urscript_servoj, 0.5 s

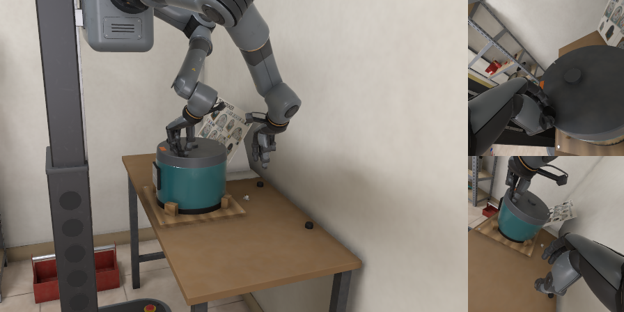R joints 44 82 -82 114 111 -28 -65, 412 -250 268, 1 0 -100, 17 98 0, 42, tips 16 18 124, 26 76 125, 6 76 125, -13 40 66. L joints 70 8 -108 102 89 -87 -128, 238 -17 235, 1 0 -100, 50 -87 1, 18, tips 16 -31 123, 25 -67 124, 6 -64 124, -14 -42 56. Torso joints 902. Base. Camera -116 -1300 682, 36 87 -33, 93 -37 5
servoj([0.7647, 1.4298, -1.4349, 1.9906, 1.9365, -0.4804, -1.1273]) # right
rq_move(143) # right
set_thumb([0.016, 0.018, 0.124]) # right
set_index([0.026, 0.076, 0.125]) # right
set_middle([0.006, 0.076, 0.125]) # right
set_ring([-0.013, 0.040, 0.066]) # right
servoj([1.2155, 0.1318, -1.8918, 1.7830, 1.5592, -1.5131, -2.2386]) # left
rq_move(206) # left
set_thumb([0.016, -0.031, 0.123]) # left
set_index([0.025, -0.067, 0.124]) # left
set_middle([0.006, -0.064, 0.124]) # left
set_ring([-0.014, -0.042, 0.056]) # left
set_torso([0.902])
set_base([0.000, 0.000, 0.0000])

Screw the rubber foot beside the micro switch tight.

servoj([0.7677, 1.4262, -1.4361, 1.9889, 1.9328, -0.4817, -1.1213]) # right
rq_move(144) # right
set_thumb([0.016, 0.017, 0.124]) # right
servoj([1.3433, -0.0151, -2.0823, 1.8972, 1.3040, -1.5869, -2.6282]) # left
rq_move(246) # left
set_thumb([0.019, -0.050, 0.117]) # left
set_index([0.024, -0.059, 0.122]) # left
set_middle([0.006, -0.057, 0.121]) # left
set_ring([-0.013, -0.042, 0.057]) # left
set_base([0.000, 0.000, 0.0003])
